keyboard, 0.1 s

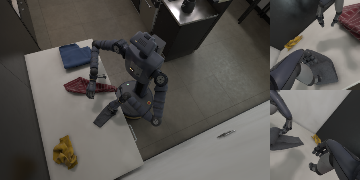R -228 1377 550, -4 86 -50, -8 -51 -86, 30, tips 15 24 124, 21 69 125, 4 69 125, -13 70 122, -28 72 109. L -45 1411 471, -7 100 -3, 92 7 39, 42, tips 15 -18 125, 21 -75 125, 4 -75 125, -12 -76 122, -27 -78 109. Base. Camera 2252, 10 90 42, 99 -11 0

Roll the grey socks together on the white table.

L> r2 z7 index 0 -1 0 ring 0 -2 0
